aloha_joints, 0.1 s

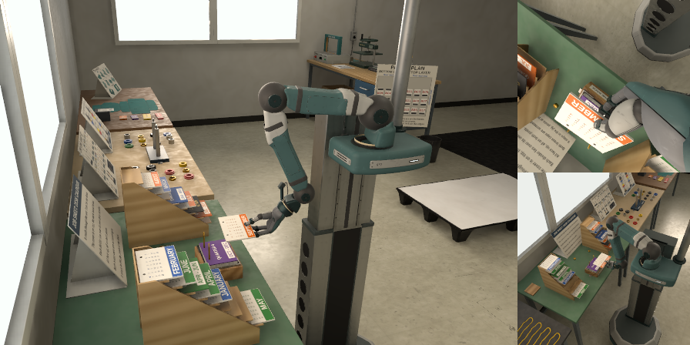R joints 105 76 130 -72 171, -60 -395 976, -18 -98 -11, -9 13 -99, 0, tips 15 39 123, 21 53 124, 4 54 124. Torso joints 918. Base. Camera 1232 -822 1750, -87 31 -38, 33 94 2
[1.840, 1.327, 2.263, -1.264, 2.993, 0.00, 0.015, 0.039, 0.123, 0.021, 0.053, 0.124, 0.004, 0.054, 0.124, 0.918, 0.000, 0.000, 0.000]

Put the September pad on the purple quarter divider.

[1.813, 1.205, 2.223, -1.007, 2.987, 0.00, 0.017, 0.057, 0.116, 0.020, 0.044, 0.120, 0.004, 0.049, 0.123, 0.918, 0.000, 0.000, 0.000]
